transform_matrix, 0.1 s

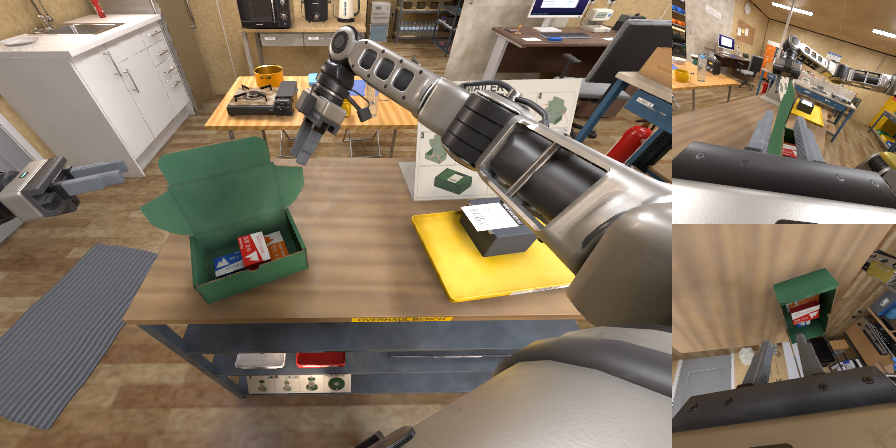R 584 -157 1037, -9 58 -81, -99 0 11, 34. L 591 158 1079, 0 -100 0, -99 0 11, 30. Base. Head -24 47. Camera 113 -32 1337, 62 -28 -73, -41 -91 0
right matrix: -0.060 -0.994 -0.094 0.584 -0.818 -0.005 0.575 -0.157 -0.572 0.111 -0.812 1.037; gripper: 0.034
left matrix: 0.106 -0.994 0.000 0.591 -0.004 -0.001 -1.000 0.158 0.994 0.106 -0.004 1.079; gripper: 0.030
base: 0.000 0.000 0.000
head: -0.418 0.819

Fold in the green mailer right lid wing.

right matrix: -0.060 -0.995 -0.086 0.584 -0.820 0.000 0.572 -0.157 -0.569 0.104 -0.815 1.037
left matrix: 0.101 -0.995 0.000 0.591 -0.002 0.000 -1.000 0.157 0.995 0.101 -0.002 1.079
